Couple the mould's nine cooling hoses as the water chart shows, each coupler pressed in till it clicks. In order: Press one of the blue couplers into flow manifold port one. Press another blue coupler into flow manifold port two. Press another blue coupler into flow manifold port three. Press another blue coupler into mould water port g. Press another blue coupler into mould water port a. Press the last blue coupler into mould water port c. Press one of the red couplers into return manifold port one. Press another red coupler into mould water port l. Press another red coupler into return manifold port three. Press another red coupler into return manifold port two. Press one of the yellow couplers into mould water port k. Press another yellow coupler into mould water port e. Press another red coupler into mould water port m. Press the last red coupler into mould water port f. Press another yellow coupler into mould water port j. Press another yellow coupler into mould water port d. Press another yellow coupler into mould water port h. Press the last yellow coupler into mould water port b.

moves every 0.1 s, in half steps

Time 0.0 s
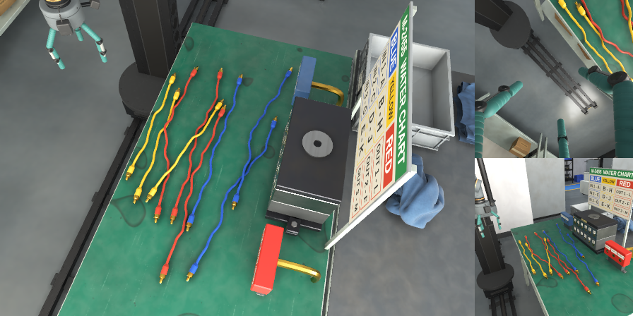C561 R391708450500600499597500477128e391612505

hold
B501500502
B504500507
B507500513
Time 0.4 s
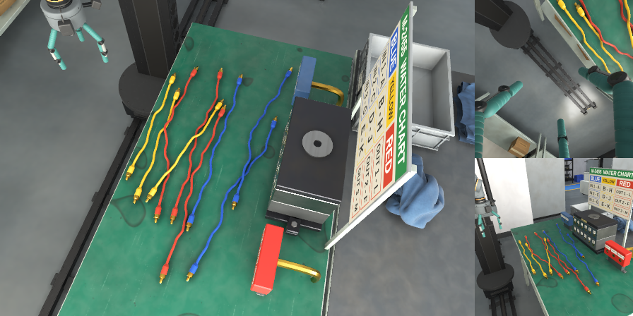C561 R393708449500600499598500478128e392612504

B511500520
B515500527
B520499534
B524498541
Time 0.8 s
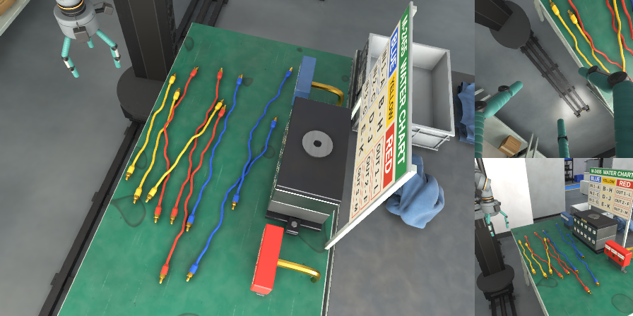C561 R404708442500600499599500487128e397612498

B528498547
B531497551
B535494557
B539492562
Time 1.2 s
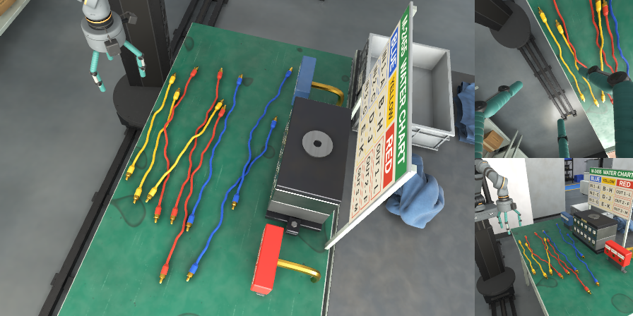C561 R425708431500600499600500503128e409612485

B544490566
B547486570
B550482575
B551479577
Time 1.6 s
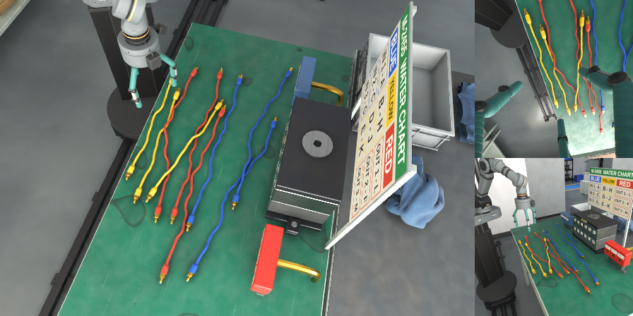C561 R450708420500600499597500524128e423612470

B552475580
B553470582
B553466584
B552462585
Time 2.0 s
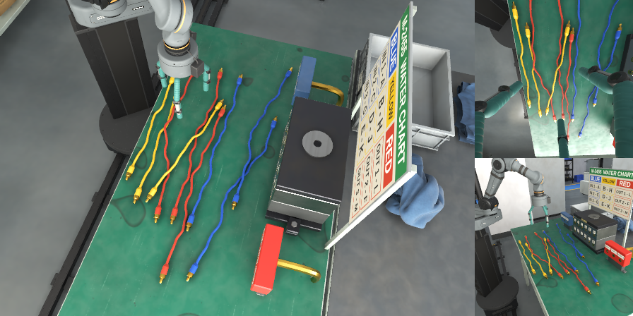C561 R476708413500600499588500548128e437612455

B549459585
B547456585
B543454584
B538452583
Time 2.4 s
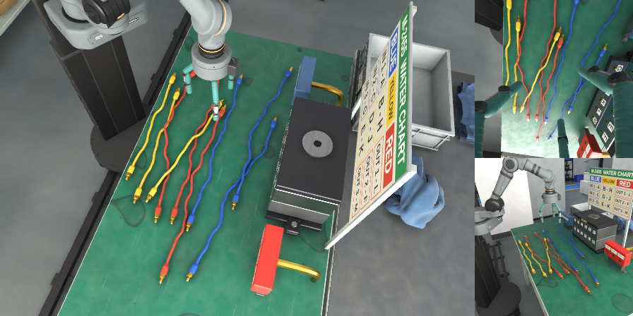C561 R496708413500600499573500568128e449612444

B534451581
B530451579
B526453576
B521455573
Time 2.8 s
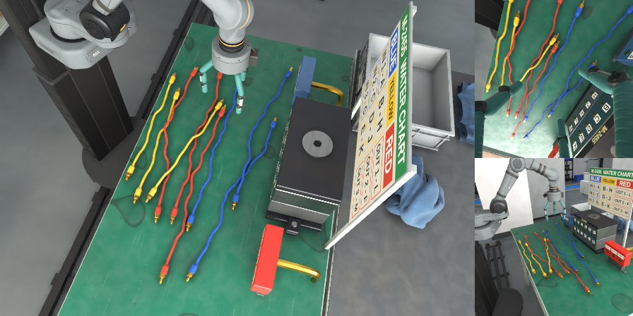C561 R507708419500600499555500583128e456612439

B517457569
B514460564
B510463560
B507467555
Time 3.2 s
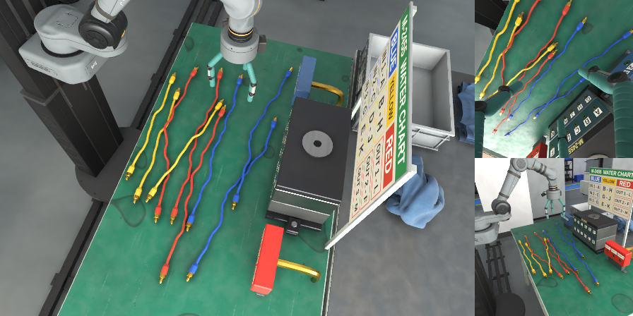C561 R512708429500600499538500592128e458612438

B505471549
B504475543
B503479537
B501483531
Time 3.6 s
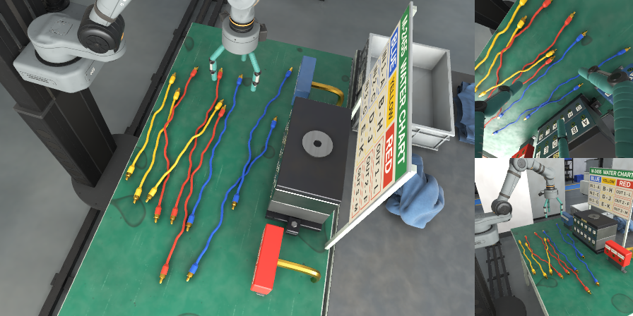C561 R513708437500600499526500596128e458612439

B500487524
B500491517
B500494511
hold
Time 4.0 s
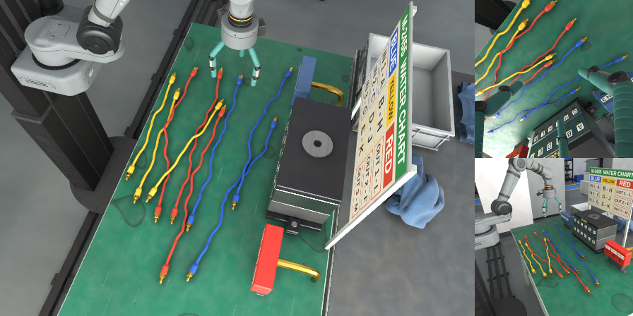C561 R512708441501600500522500598128e457612440

hold
hold
hold
hold
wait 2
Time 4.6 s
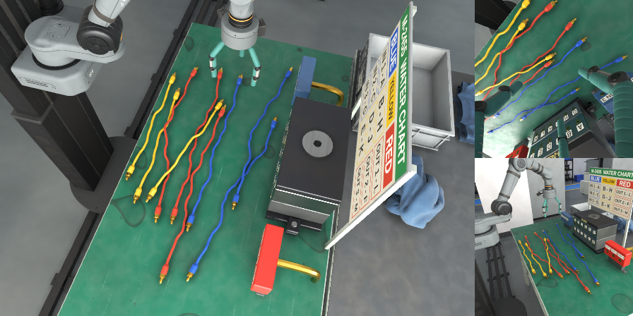C561 R512708441501600500522500598128e457612440

R503504493499496498500
R508508483496492498500
R512512471492488495500
R517516459490484495500e507502503
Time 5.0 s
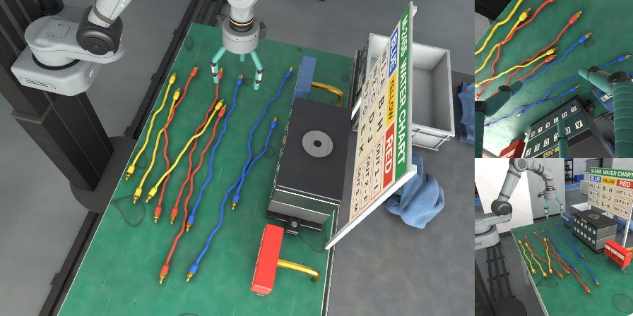C561 R514710436503600496515504599128e458612439

R520522450489478493500e509504506
R522524444486472492500e508506502
R521526435481466493500e507506500
R521528428479462492500e507506500
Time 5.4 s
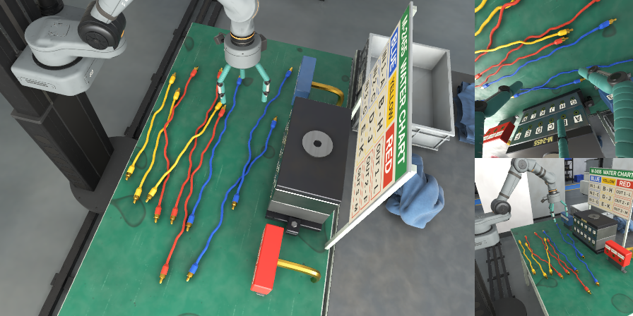C561 R519715423510599486493514599128e460614439

R518528427479458492500e506508499
R514528428478452495500e503508498
R510528430476448496500e503510498
R505530433475446497500e501510497
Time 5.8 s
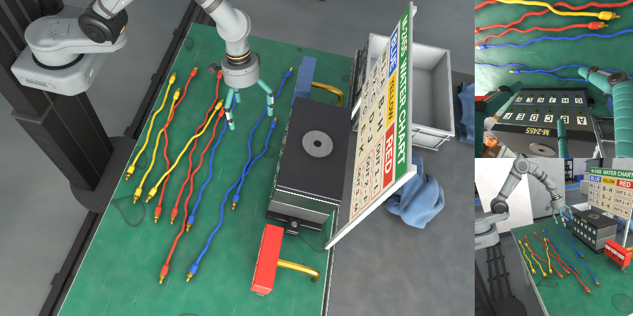C561 R522722408520595476460530586128e461616438

R500530443476442499500e497510495
R495530454476438499500e492512495
R492530465476436499500e490512495
R489526479477432500500e483512496
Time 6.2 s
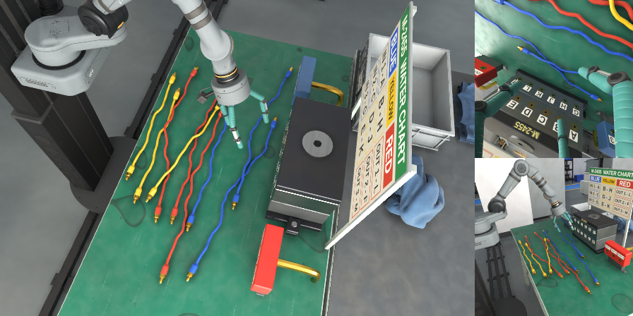C561 R520728399534590473426543552128e460618436

R489524493475430502500
R490522506474426500500
R492518521474420500500
R495512536471416499500
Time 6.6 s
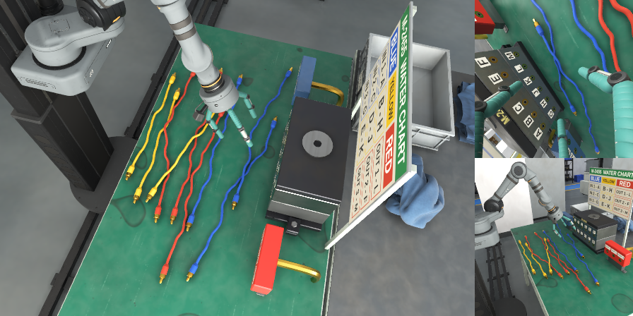C561 R519733401548585480412548494128e456621435

R498508549469414496500e475514506
R497504556468416494500e481508500
R496500554470422493500e481508500
R492500552474432493500
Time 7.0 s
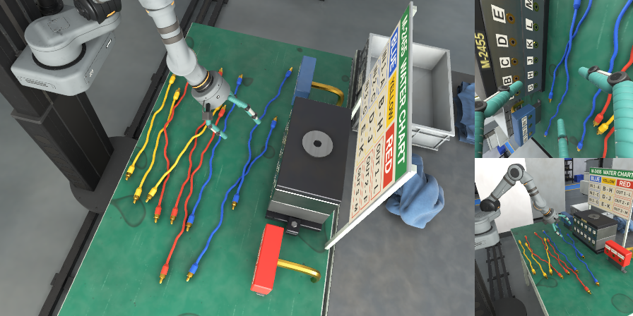C561 R518733413560580494437543435128e451623436

R490500551478440490500
R488498545480450491500
R490498537486462492500
R492500529490472495500
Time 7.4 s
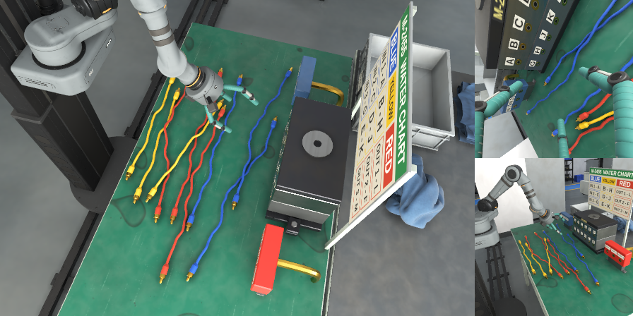C561 R515733422566575505467535412128e448625436

R493500519492482495500
R496498509498490497500
hold
hold
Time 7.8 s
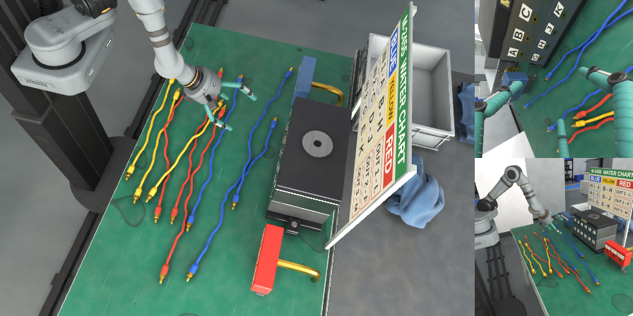C561 R515733424567574508473534410128e447625436

hold
hold
R506504510499498498468
R514508522499496498460
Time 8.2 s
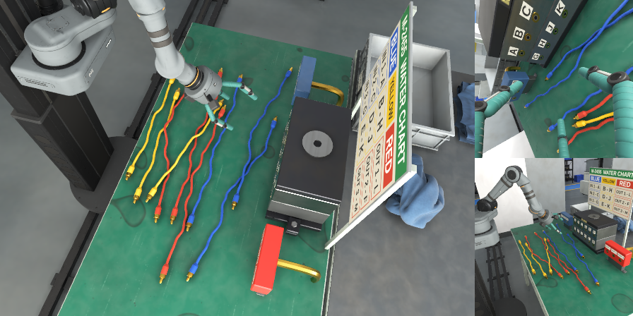C561 R516733426567574509475534409126e447625436

R527512542501490497460
R535516560501486494460
R543520572502482492460
R548522581502480492460
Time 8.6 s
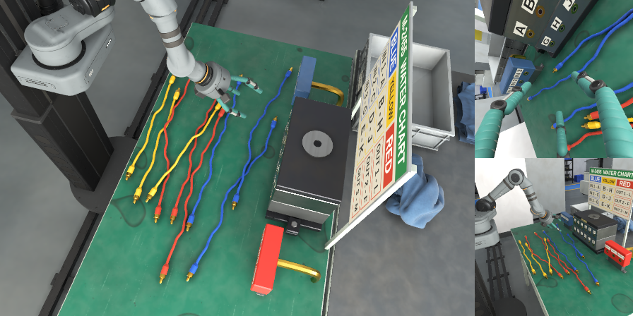C561 R524737439569571517486536408093e452630440

R551522581502480492460
R552522583502480492460
R551522581504480491461
R549522582504482491500
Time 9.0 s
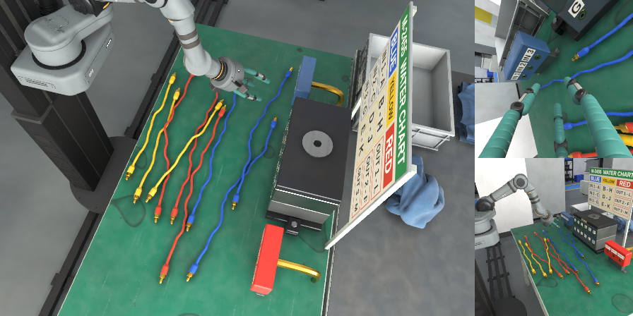C561 R535742457569566529502538407057e460639446

R549522582504482491500
R550524584504480491500
R550524580504480491500
R549526578505480492500
